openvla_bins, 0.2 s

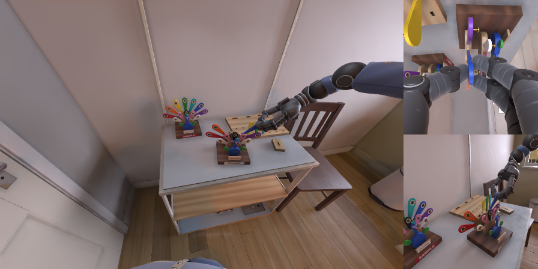R 289 -50 663, -76 52 40, -1 60 -80, 1, tips 0 -12 176, 15 10 178, -15 12 178. Base. Camera 1336, -1 -75 -66

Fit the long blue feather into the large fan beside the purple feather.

126 129 129 127 128 129 0 128 128 128 128 128 128 128 128 128 128 128 128
